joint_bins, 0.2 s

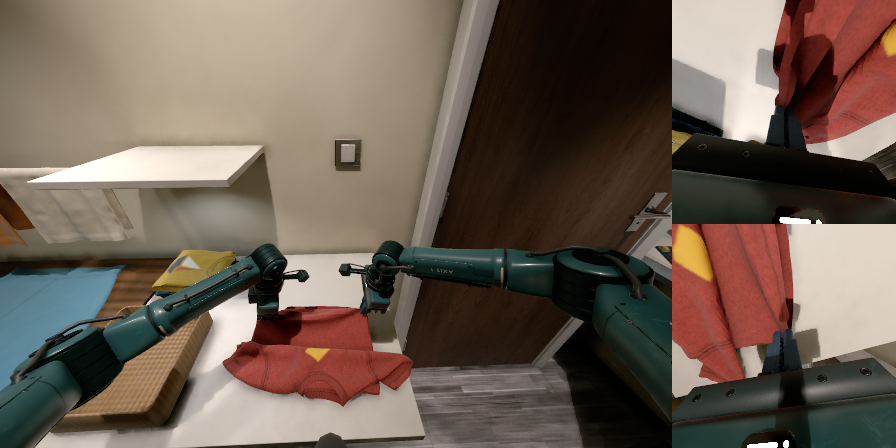R joints 80 28 -102 84 -98 60 -33, 526 -89 73, 13 18 -97, 99 1 14, 2. L joints 55 27 -65 87 47 -99 -29, 511 173 75, 11 19 -98, -97 -18 -14, 3. Torso joints 426. Base. Head -1 31. Camera 119 -2 596, 85 -2 -52, -2 -100 0

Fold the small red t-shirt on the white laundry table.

135 142 128 147 123 115 131 1 139 128 119 138 121 119 132 0 129 128 128 128 128 128
